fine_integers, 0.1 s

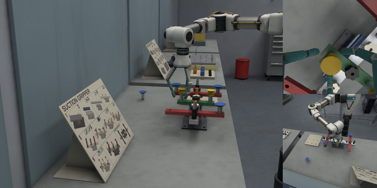R 543 -82 145, 0 0 -100, -99 -13 0, 54, tips 0 -34 199, 29 17 199, -27 16 200. Base. Camera 455 1519 603, 17 -95 -27, -98 -18 0
54281,-8209,14484,23589,-20731,18,5370,0,-3443,19909,2903,1721,19928,-2728,1589,19958,0,0,0

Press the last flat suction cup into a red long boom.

54171,-8217,14476,23588,-20733,22,5414,0,-3325,19946,2923,1740,19904,-2866,1646,19966,-3,-5,0
